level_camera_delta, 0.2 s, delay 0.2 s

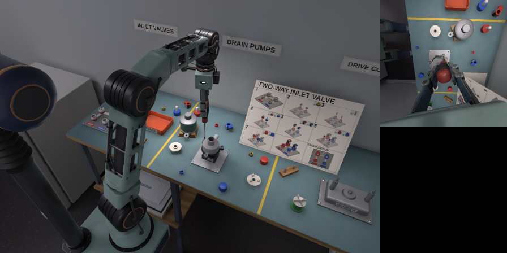R 42 621 779, 0 100 1, 18 -1 98, 31. Base. Camera 868, -1 68 74, 100 2 0

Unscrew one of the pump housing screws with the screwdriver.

R502499502500605500469 B500500500
